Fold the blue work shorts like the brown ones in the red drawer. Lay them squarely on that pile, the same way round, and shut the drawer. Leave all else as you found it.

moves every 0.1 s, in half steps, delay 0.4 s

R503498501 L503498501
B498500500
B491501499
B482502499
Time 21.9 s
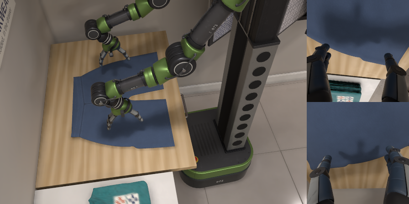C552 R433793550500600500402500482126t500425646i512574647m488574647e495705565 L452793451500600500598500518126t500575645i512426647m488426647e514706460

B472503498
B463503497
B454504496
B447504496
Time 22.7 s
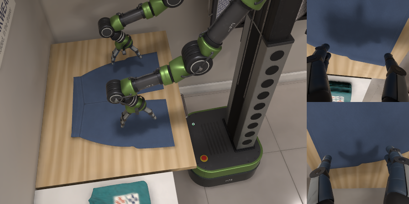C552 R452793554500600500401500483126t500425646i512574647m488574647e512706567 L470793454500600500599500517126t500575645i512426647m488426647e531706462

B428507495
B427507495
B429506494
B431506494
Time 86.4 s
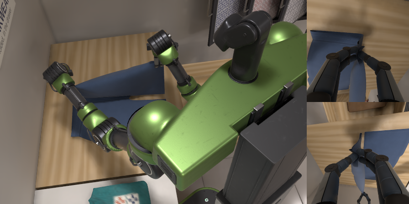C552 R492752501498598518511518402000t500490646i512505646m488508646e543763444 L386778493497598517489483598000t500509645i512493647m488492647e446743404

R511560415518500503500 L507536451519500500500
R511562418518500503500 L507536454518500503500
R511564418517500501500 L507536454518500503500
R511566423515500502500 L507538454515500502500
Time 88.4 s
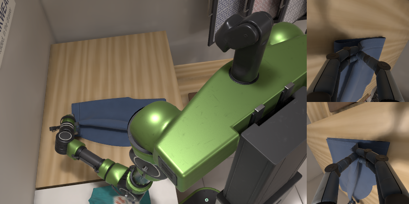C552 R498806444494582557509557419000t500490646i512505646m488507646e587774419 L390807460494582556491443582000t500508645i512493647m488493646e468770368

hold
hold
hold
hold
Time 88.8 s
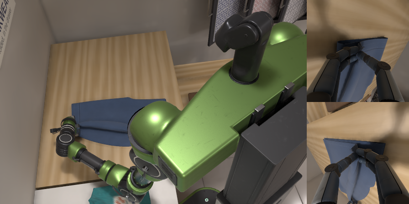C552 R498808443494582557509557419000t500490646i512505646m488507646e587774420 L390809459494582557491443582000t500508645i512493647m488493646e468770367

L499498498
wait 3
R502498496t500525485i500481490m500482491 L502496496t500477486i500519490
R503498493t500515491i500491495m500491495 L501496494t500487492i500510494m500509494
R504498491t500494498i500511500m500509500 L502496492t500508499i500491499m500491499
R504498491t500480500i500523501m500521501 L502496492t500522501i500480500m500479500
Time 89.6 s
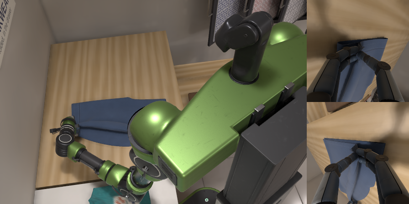C552 R498808443494582557509557419000t500490646i512505646m488507646e587774419 L390809459494582557491443582000t500508645i512493647m488493646e468770367

R502496492t500477501i500526501m500524501 L502496492t500525502i500477501m500477501
R502496492m500518500 L505496492m500482501
R502496492t500492500i500509500m500508500 L505496492t500508500i500491500m500492500
R505498492t500498500i500502500m500502500 L505496492i500497500m500498500
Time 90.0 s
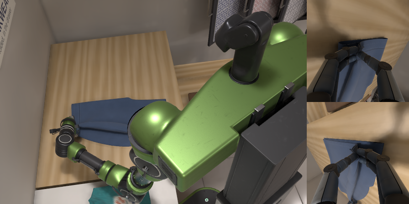C552 R499808442494582557509557419004t500489644i512509646m488510645e587774420 L390809458494582557491443582004t500510644i512490646m488489645e468770367

R505498492 L502496492
R502498492 L502496492t500499500
R502498492 L502496492
R502498492 L504496491
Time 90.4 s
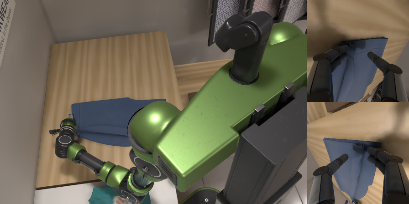C552 R499808441494582557509557419046t500468645i512531647m488531646e587774420 L390808457494582557491443581046t500532646i512470647m488469646e469770366

R502498492 L504496491
R502496492 L504496491
hold
hold
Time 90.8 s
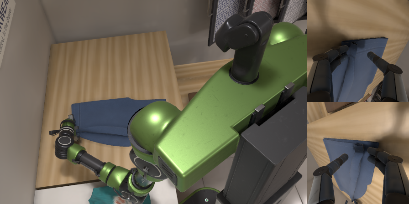C552 R499808440494582557509557419046t500468645i512530647m488531646e586774420 L390808456494582557491443581045t500532645i512470647m488469646e469771366

hold
hold
R503492498t500492500i500509500m500508500 L502490499t500509500i500492500m500492500
R503484498t500483500i500517500m500517500 L502482499t500517500i500483500m500483500
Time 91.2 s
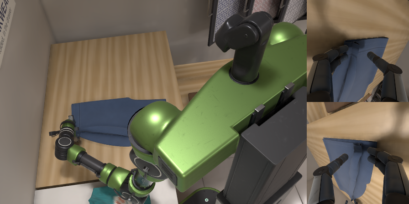C552 R499807439494582557509557419046t500468645i512530647m488531646e586774420 L390808455494582557491443582045t500531645i512469647m488469646e470771365

R503474501t500476500i500524500m500524500 L502472499t500524500i500476500m500476500
R503468501t500473500i500526500m500527500 L502468499t500526500i500474500m500473500
R503462501t500478500i500524499m500525499 L503462501t500524500i500476500m500475500
R502462499t500485500i500517499 L503460501t500517499i500484499m500484499
R502470499t500492499m500508499 L503470501499500503500i500491499m500492499
Rt500496500m500503500 L503482501499502506500t500503500
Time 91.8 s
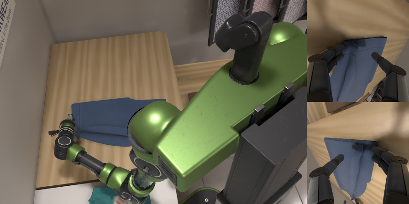C552 R499805438494582557510557419075t500453646i512545647m488545647e586774420 L390806454494582557491443582074t500546646i512455647m488455647e470771365

R500492500498500497500 L503490501496504509500
R501496502497498495500 L504494500495506515500
R499496503494498494500 L504494500493506519500
R499494503493496493500 L504492500491508524500
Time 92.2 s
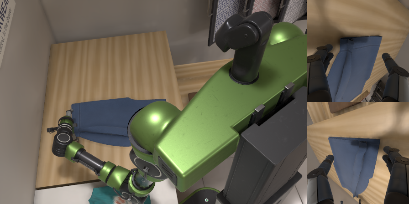C552 R499799439494582557509557418122t500431646i512569647m488569646e586774419 L390800455493582557491443582122t500570645i512432647m488431647e470771365

R500492504492496491500 L506490501488512531500
R500490504491496489500 L506488501485514537500
R499490506488496488500 L508490502484518543500
R499490506488494488500 L508488502483520545500
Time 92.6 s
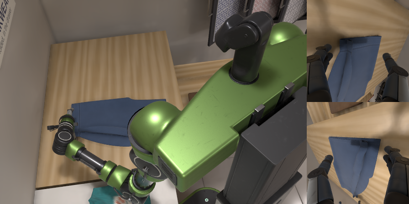C552 R499799439495583556511556418125t500429646i512570647m488570646e585774419 L390799455490583555496444583124t500571646i512431647m488431646e471771365

R498490508488494488500 L510488501483522548500
R498488508488494488500 L508486502481522549500
R496488509488494488500 L511484503481524549500
R496488509488494488500 L511486503481524549500
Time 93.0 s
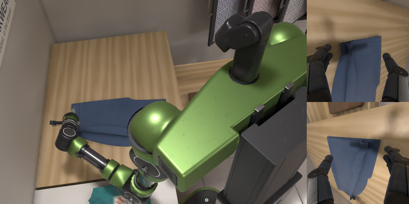C552 R499797439499586551516550415125t500429646i512570647m488570646e584774419 L390797455477584549513452587124t500571646i512431647m488431646e473771365

R496488509489492490500 L511484503481526549500
R497490511488492491500 L511486503481526549500
R496492512488492491500 L511486503483526548500
R496494512488492491500 L511488503483528548500
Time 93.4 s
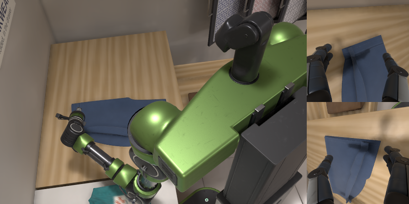C552 R498796441504589545523543412125t500429646i512570647m488570646e582775418 L391796455460580545536469588124t500571646i512431647m488431646e476772364

R493494511490492492500 L511490503482528547500
R493496511489492493500 L511492503482528547500
R493496511489492493500 L514494503482530547500
R494496513489492493500 L514496503482530547500
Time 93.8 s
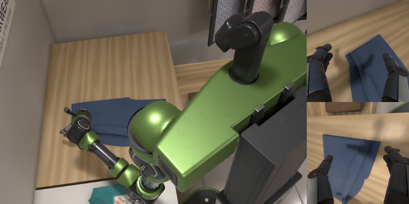C552 R497794442507592539528536411125t500429646i512570647m488570646e580775418 L392793455446572543553489584124t500571646i512431647m488431646e479773363

R492496514489492493500 L514496503482532547500
R492496514490492495500 L515496505481532545500
R490496513490492495500 L515496505482532544500
R491496512490490495500 L515496505482532544500
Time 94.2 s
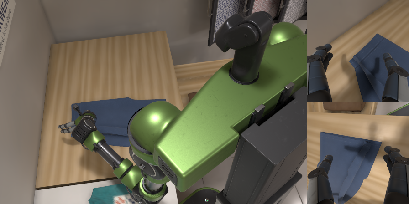C552 R496794444510594533534527410125t500429646i512570647m488570646e577774418 L394792456434559546566517573124t500571646i512431647m488431646e482773361

R491498512490490495500 L515496505482532544500
R492498514490490495500 L516496507480534543500
R490498513491490496500 L516496507480534543500
R491496515491490496500 L516496507480536540500
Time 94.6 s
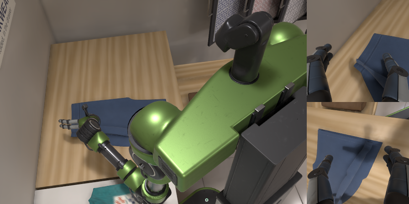C552 R494793447512595527540520410125t500429646i512570647m488570646e575774418 L396791457429547553571542557124t500571646i512431647m488431646e485774360

R490498513492490498500 L516498507480536540500
R491498515490490499500 L517496508480536540500
R490498513490490499500 L517496508480536540500
R491498515490490499500 L517496508480536540500
